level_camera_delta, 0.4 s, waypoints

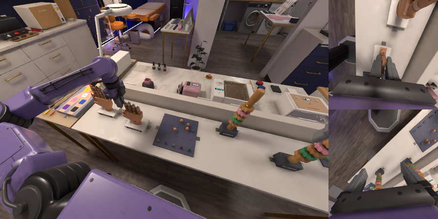R 373 223 75, 0 100 0, -65 0 76, 94. L -233 445 416, 0 100 0, 29 0 96, 17. Base. Camera 618, 0 76 65, 100 0 0

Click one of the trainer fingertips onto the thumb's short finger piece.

R500500500 L498525501500501500484 B500500500
